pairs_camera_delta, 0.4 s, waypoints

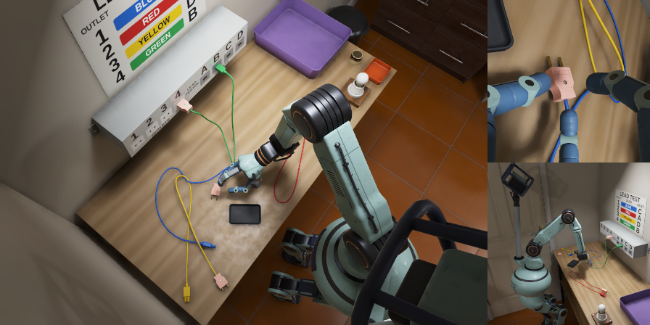R -59 72 1203, -74 55 38, -63 -76 -14, 37, tips 0 -27 146, 23 13 146, -23 13 146. Base. Camera 1978, 4 -39 -92

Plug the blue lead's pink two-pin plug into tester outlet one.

position x=+1 y=+1 z=+1 rotation rx=+0.4 ry=-1.7 rz=-1.4 grip=+1 thumb thumb_x=+0 thumb_y=+0 thumb_z=+0 index index_x=+0 index_y=+0 index_z=+0 middle middle_x=-1 middle_y=+0 middle_z=+0 | base forward=+0 left=+0 turn_left=+0.0
